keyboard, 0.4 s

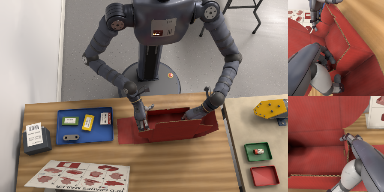R 99 1337 460, 67 73 -14, -15 -5 -99, 96, tips 15 -36 106, 27 129 107, 0 133 107, -13 130 104, -30 124 84. L 309 1331 442, 3 94 -34, 99 1 12, 17, tips 16 -23 107, 17 -66 108, 6 -45 67, -10 -42 60, -22 -40 53. Base. Camera 1383, 3 91 41, 100 -4 0

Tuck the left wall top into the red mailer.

R> thumb 1 0 0 index -4 0 -1 middle 1 -1 1 L> d26 r61 w13 i4 e1 j6 x1 thumb 0 -1 0 middle 0 0 1 ring 0 2 4 little 1 1 4
